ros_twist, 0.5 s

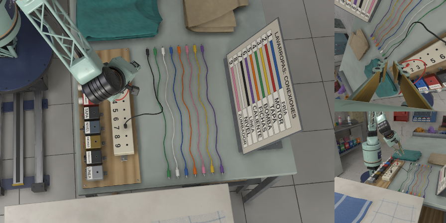R 657 -535 191, 29 50 -82, -64 -53 -55, 20. Base. Camera 644 -1233 1686, 7 33 -94, 99 -11 4

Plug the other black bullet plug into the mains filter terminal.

twist: {linear: {x: 0.041, y: 0.105, z: -0.006}, angular: {x: 0.52, y: 0.41, z: -0.25}}
gripper: {position: 0.020}
cmd_vel: {linear: {x: 0.000, y: 0.000}, angular: {z: 0.000}}
